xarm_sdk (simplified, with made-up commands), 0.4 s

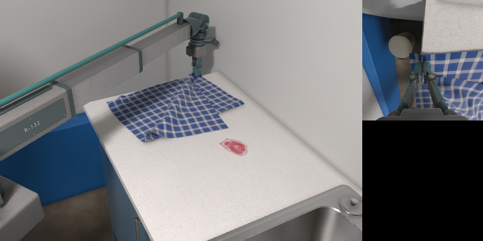R 1074 -103 936, 0 0 -100, -48 -88 0, 2. Base. Camera -268 -745 1726, 72 38 -58, 47 -88 1
arm.set_servo_cartesian([1073.8, -102.9, 936.4, -180.0, 0.1, -28.5])
arm.set_gripper_position(21)
base.move(0.0, 0.0, 0.0)

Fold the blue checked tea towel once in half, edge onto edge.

arm.set_servo_cartesian([1072.4, -103.1, 932.4, -180.0, 0.1, -28.4])
arm.set_gripper_position(0)
base.move(0.0, -0.1, 0.0)
